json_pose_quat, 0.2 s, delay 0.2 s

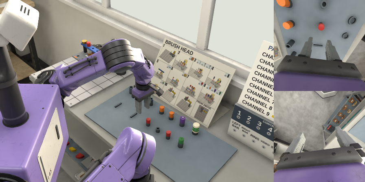R 380 -188 334, 0 0 -100, 0 100 0, 94. L 392 460 93, 0 0 -100, -71 -71 0, 41. Base. Camera 398 -591 1001, -3 79 -61, 100 3 0
{"right": {"position": [0.380, -0.188, 0.334], "rotation": [0.001, -0.001, 1.000, 0.000], "gripper": 0.094}, "left": {"position": [0.392, 0.460, 0.093], "rotation": [0.001, -0.924, 0.382, -0.001], "gripper": 0.041}, "base": [0.000, 0.000, 0.000]}

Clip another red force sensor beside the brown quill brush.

{"right": {"position": [0.380, -0.189, 0.333]}, "left": {"position": [0.419, 0.434, 0.052], "rotation": [0.000, -0.924, 0.383, 0.000]}}
